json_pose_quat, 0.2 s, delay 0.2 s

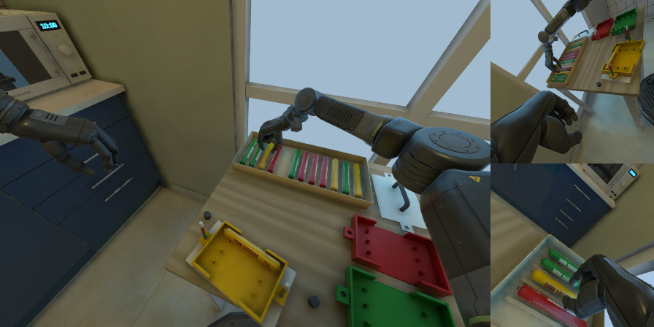R 665 -124 851, -1 0 -100, 42 91 0, 11, tips 15 28 124, 15 65 125, 6 43 74, -10 40 66, -21 39 59. L 447 301 992, 0 0 -100, -37 93 0, 17, tips 15 -30 124, 21 -63 125, 5 -63 125, -12 -63 122, -27 -65 109. Base. Head -3 35. Camera 161 -4 1272, 71 -5 -70, -6 -100 1
{"right": {"position": [0.665, -0.124, 0.851], "rotation": [0.004, -0.217, -0.976, 0.001], "gripper": 0.011, "thumb": [0.015, 0.028, 0.124], "index": [0.015, 0.065, 0.125], "middle": [0.006, 0.043, 0.074], "ring": [-0.010, 0.040, 0.066], "little": [-0.021, 0.039, 0.059]}, "left": {"position": [0.447, 0.301, 0.992], "rotation": [0.001, -0.187, 0.982, -0.001], "gripper": 0.017, "thumb": [0.015, -0.030, 0.124], "index": [0.021, -0.063, 0.125], "middle": [0.005, -0.063, 0.125], "ring": [-0.012, -0.063, 0.122], "little": [-0.027, -0.065, 0.109]}, "base": [0.000, 0.000, 0.000], "head": [-0.060, 0.614]}

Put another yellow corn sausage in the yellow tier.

{"right": {"position": [0.666, -0.124, 0.845], "rotation": [0.001, -0.219, -0.976, 0.002], "middle": [0.006, 0.044, 0.074], "ring": [-0.010, 0.040, 0.065], "little": [-0.021, 0.039, 0.060]}, "left": {"gripper": 0.018, "index": [0.021, -0.063, 0.126], "middle": [0.004, -0.062, 0.125]}, "head": [-0.058, 0.612]}
